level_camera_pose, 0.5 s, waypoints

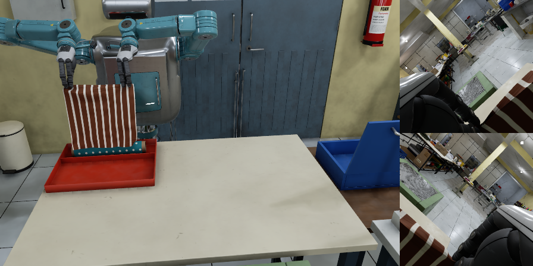R -454 378 1111, 3 94 -34, 8 -34 -94, 0, tips 12 40 124, 21 47 125, 5 51 126. L -266 384 1128, 3 94 -34, -8 34 94, 0, tips 14 -39 125, 21 -52 126, 2 -49 125. Base. Camera 685, -1 46 89, 100 2 0
R387595528503594466508466406000t500500500i500500500m500500500 L434596532503594466492534594000t500500500i500500500m500500500 B500500500

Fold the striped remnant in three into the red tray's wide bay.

R387607515503594466508466406000t507533483i497481489m500489494 L434608520503594466492534594000t505463481i497524487m503512493
